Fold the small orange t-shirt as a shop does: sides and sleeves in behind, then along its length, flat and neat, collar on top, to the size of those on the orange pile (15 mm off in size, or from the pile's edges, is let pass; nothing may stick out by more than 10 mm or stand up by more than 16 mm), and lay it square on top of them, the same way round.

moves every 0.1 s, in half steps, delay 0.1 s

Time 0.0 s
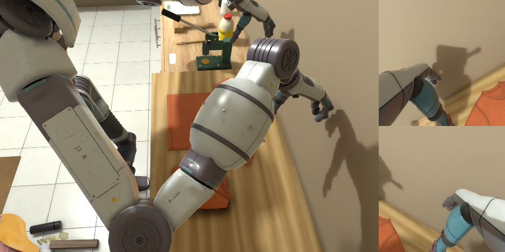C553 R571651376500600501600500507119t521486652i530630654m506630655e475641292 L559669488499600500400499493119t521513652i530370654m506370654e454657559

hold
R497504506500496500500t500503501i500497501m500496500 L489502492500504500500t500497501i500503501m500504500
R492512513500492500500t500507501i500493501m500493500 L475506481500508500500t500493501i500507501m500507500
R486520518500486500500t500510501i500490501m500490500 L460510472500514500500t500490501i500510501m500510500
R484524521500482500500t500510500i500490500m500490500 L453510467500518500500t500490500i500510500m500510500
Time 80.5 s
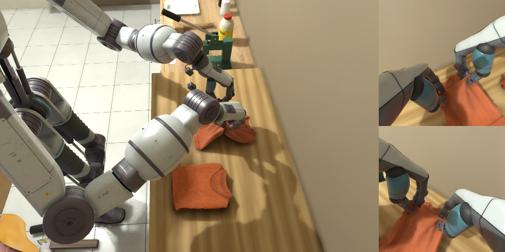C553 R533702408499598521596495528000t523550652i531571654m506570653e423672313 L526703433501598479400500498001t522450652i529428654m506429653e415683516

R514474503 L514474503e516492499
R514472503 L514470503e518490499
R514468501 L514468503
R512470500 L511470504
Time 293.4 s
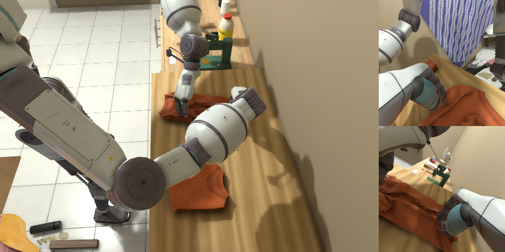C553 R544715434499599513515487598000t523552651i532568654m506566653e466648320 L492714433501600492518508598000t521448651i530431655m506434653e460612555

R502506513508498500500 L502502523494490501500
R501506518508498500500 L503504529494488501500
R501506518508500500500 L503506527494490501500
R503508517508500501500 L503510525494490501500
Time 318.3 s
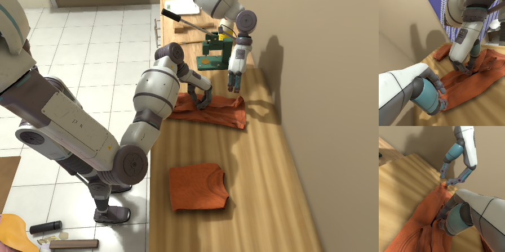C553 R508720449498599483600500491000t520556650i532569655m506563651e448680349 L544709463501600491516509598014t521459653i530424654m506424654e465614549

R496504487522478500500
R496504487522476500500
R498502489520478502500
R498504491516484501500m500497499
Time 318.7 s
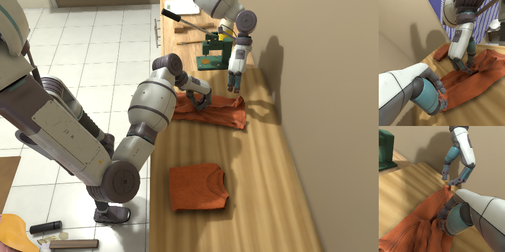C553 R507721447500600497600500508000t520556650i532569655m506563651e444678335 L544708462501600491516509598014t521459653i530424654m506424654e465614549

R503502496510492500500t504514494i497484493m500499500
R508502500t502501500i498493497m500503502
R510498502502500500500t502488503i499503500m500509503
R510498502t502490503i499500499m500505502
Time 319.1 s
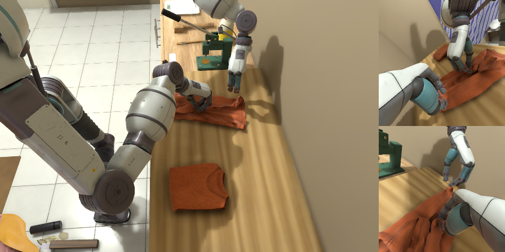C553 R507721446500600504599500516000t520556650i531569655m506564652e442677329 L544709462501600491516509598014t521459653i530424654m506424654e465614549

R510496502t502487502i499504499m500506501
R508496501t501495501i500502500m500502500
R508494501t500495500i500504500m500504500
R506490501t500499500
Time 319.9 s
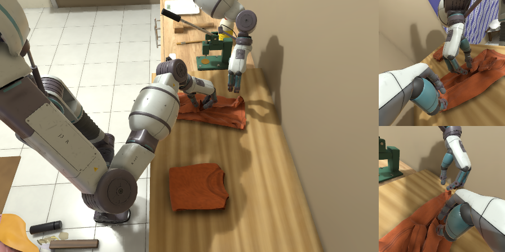C553 R510717446499600508599500516016t522540653i530576655m506576654e444675329 L544708462501600491516509598014t521459653i530424654m506424654e465614548

R482464488512500502500t500496500i500504500m500504500
R474468485514500503500t500498500i500501500m500501500
R471474480514500503500i500501500m500501500
R467482480512500502500
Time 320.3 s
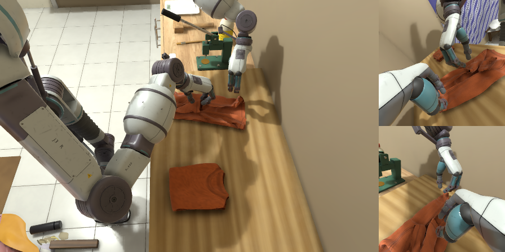C553 R507710445498599516599500516022t521537653i530579655m506579655e441674322 L544708462501600491516509598014t521459653i530424654m506424654e465614548

R469490482510500502500
R474494485510500502500e482494468
R485498491e492494478
Re497498493
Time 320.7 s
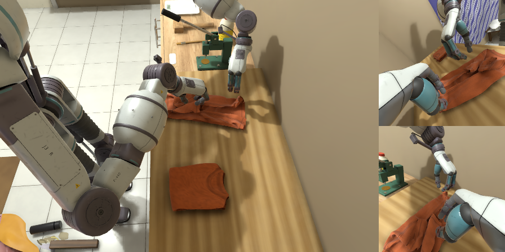C553 R500706441497597525599499516023t521536653i530580655m506580654e435673315 L544708462501600491516509598014t521459653i530424654m506424654e465614548

hold
hold
R498502500
hold
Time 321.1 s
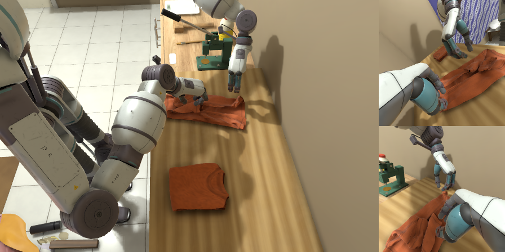C553 R499706440496597526599500516023t521536653i530580655m506580654e435673314 L544709462501600491516509598014t521459653i530424654m506424654e465614548

R502500502t500497500i500503500m500503500 L500502498502498500500t500498500i500502500m500503500
R502504509496502501500 L498506498t500496500i500504500m500504500
R501508514494506501500i500502500m500502500 L499510496500496498500
R502510521494508499500 L499514496501492496500t500495499i500503499m500502499
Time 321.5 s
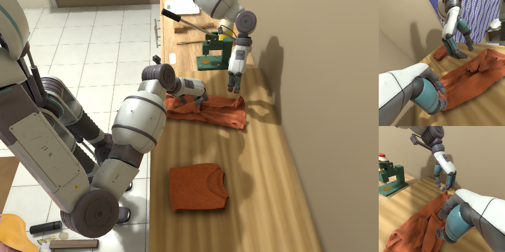C553 R499706441496597525599500515027t521534653i530582655m506582654e435673315 L543709462501600492515508599010t522457653i530426654m506427655e466614548

R502514523492508499500 L499518496501492496500t500501500i500500501m500501500
R502516521492510500500 L499518494501492496500t500499500i500501500m500501500
R503520519490510500500 L498518491501492496500t501492498i500506498m500503499
R503522519490510498500 L500520492501490496500t500502501i500501500m500499500
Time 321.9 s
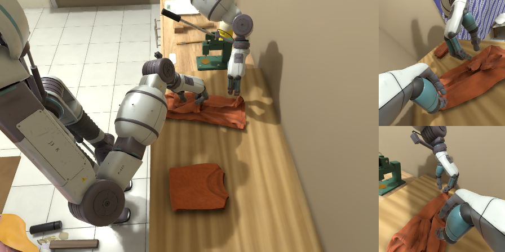C553 R500709445497598520600501509028t521534653i530582655m506582654e437677323 L543713461504600493509507599006t522455653i530428655m506429654e465616549

R503524517490512498500 L501520494501490494500t500497499i500503499m500501499e497498504
R502526513490512500500 L501518496501490494500t499504501i500497501m500499501
R500526510492510500500 L501516496501492496500
R499526508492508499500 L499518496501492496500m500499501
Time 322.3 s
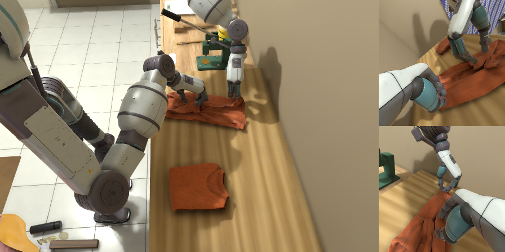C553 R501714448499599514600501501028t521534653i530582655m506582654e437681332 L544717459507600494503506600001t522452652i530432654m506430654e464616550

R499524506492508499500 L501516494501494496500
R502520502494506499500e505504515 L503510496501494496500
R500514502496504499500 L502508498
R500506500
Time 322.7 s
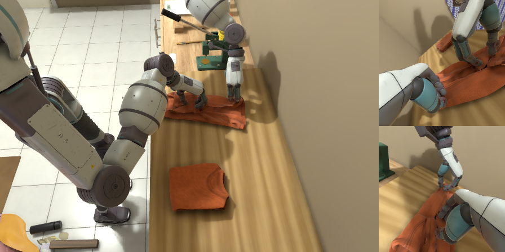C553 R501720449500600508600501494028t521534653i530582655m506582654e437683337 L544720458510599495497505600005t521455653i530429654m506429655e464617550

hold
hold
hold
hold
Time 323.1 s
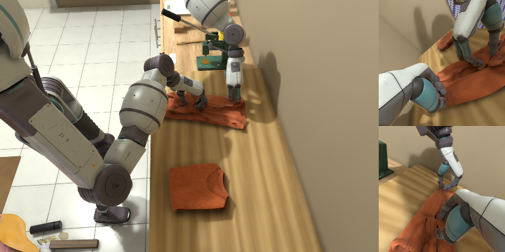C553 R501721449500600507600500493028t521534653i530582655m506582654e437683337 L544721459510599496497505600005t521455653i530429654m506429655e464617550

R500502500
R500504502
R502506502
R502506502
R500506500
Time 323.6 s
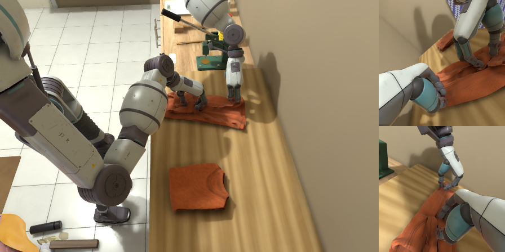C553 R501721450500600507600500493028t521534653i530582655m506582654e437683338 L544721459510599496497505600005t521455653i530429654m506429655e464617550

R500506500
R500506500
R500506500
R500506500
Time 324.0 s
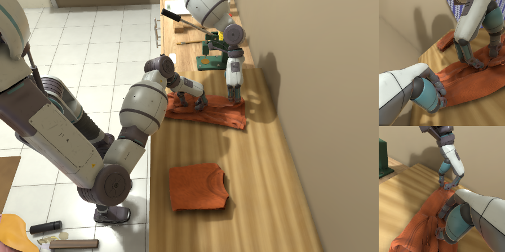C553 R501723450500600507600500494028t521534653i530582655m506582654e437683338 L544721459511599496497505600005t521455653i530429654m506429655e464617550

R500506500
hold
hold
Rm500501501
R500504500 L504504501
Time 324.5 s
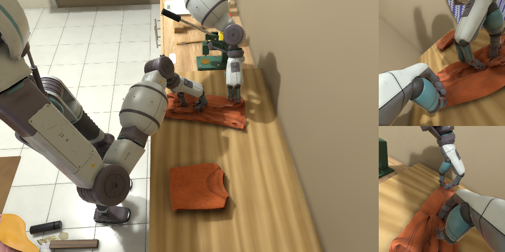C553 R501723450500600507600500493028t521534653i530582655m506582654e437684338 L544721459510599495497505600005t521455653i530429654m506429655e464617550

R500506500 L510512500
L517516497
L521514494
L524508492
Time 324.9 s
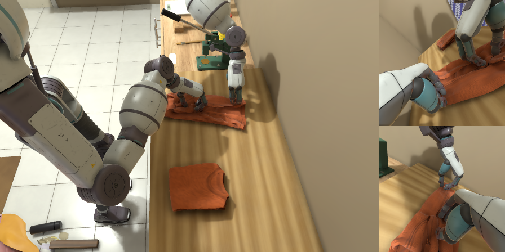C553 R501723450501600507600500493028t521534653i530582655m506582654e437684338 L546723458510599495497505600005t521455653i530429654m506429655e464619548

Rm500502501 L523506494
L523504494
L522504492e514498478
L522502492e514496480
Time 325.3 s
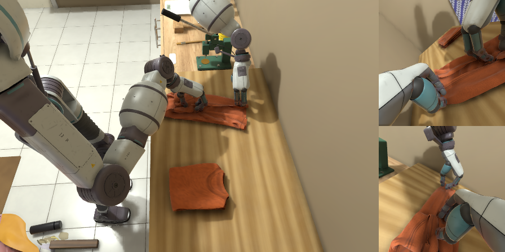C553 R501723450501600507600500493028t521534653i530582655m506582654e437684338 L551725457510599495497505600005t521455653i530429654m506429655e467622543

R500506500 L523500494e512502482
L518504493
R500506500 L517502495
Rm499502502 L515504497
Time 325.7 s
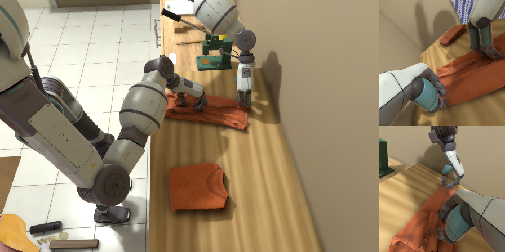C553 R501723450501600507600500493028t521534653i530582655m506582654e437684338 L555725455510599495497505600005t521455653i530429654m506429655e469622539

L511506498
Rm500503502 L506504499
Lt500501501
hold
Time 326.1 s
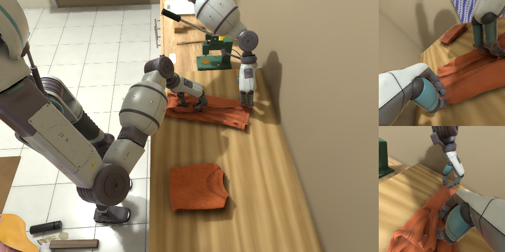C553 R501723450501600507600500493028t521534653i530582655m505582654e437684338 L557725455510599495497505600005t521455653i530429654m506429655e470623537

hold
Li500499501
hold
L502506502
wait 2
Lt500501500
L502508502
Lm499499500
hold
Lt500501500i500498500
Lm500499500
hold
Rm500503501
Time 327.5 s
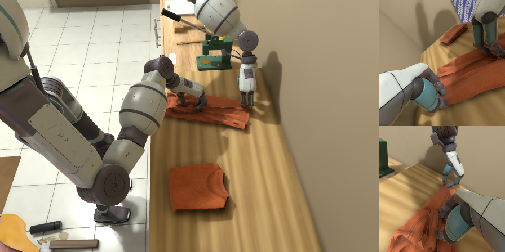C553 R501723450501600507600500493028t521534653i530582655m506582654e437684338 L557725455510599495497505600006t521455653i530429654m505429654e470623537

R500500500 Li500498501m501499500
R500490500500498502500
R501480504502496500500t500503500i500497500m500497500
R502472511502494500500t500504500i500495500m500494500 Lm500500501
R499470516502492500500t500504500i500495500m500494499
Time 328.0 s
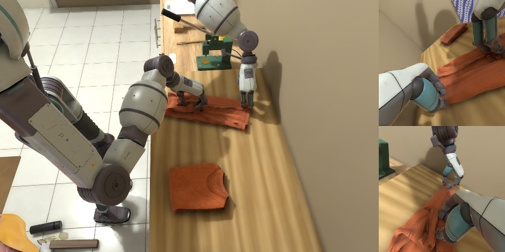C553 R501721450501600507600500495028t521534653i530582655m506584655e437683338 L558725455511599495497505600006t521455653i530429655m506428654e470623537

R496470524502492500500t500504500i500495500m500494500
R493478529502492502500t500503500i500495500m500494500e517494517
R491484535502492502500t500503500i500495500m500495500e518494522
R491490539502490500500t500504500i500495500m500495500
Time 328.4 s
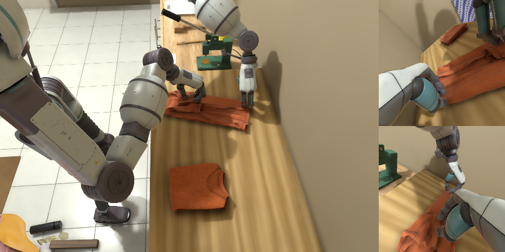C553 R500715455500600508600500501015t521539653i530575655m506575655e440682340 L558725455511599495497505600006t521455653i530429655m506428655e470623537

R491498539502490500500t500504500 L498510500
R491508535502490500500t500504500
R490516533502492500500t500504499i500496499m500498499 Lm499500500
R491520527502492500500t501513496i500491497m500495498 L500510502502500500500
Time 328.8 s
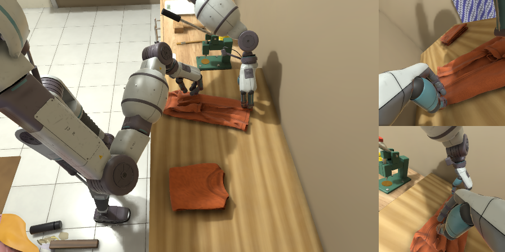C553 R498714463499600509600500508006t522544653i530570655m506570655e442682345 L558725455511599495497505600006t521456653i530429655m506429655e470623536

R492522519502492500500t500499500i500501500m500500499
R496522511502494500500t499497501m500502500 Li501498500
R497522507502496500500m500503501
R495520505500496500500t500499501 L500508502
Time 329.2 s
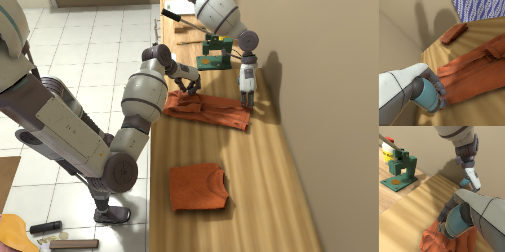C553 R496718468498600510599501513000t522548652i530568654m506568653e441684347 L558725455511599496497505600006t521456653i530429655m505429655e470623536

R493518505e499500496 L498508502m501500500
R489514504
R485512503 Li500499501
R482510507 Li499499501
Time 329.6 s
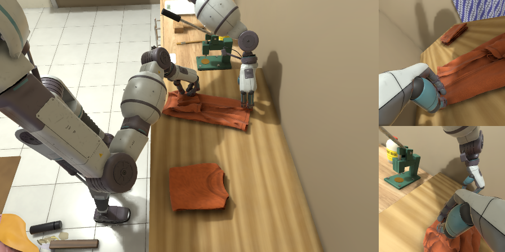C553 R494722469498599510599500515004t521546653i530570654m506570654e440684347 L558725455511599496497505600007t521456653i531428654m506429654e470623536

R482506507 Lt500500501
R480506507
R480506508
R480504508 Lt500500499
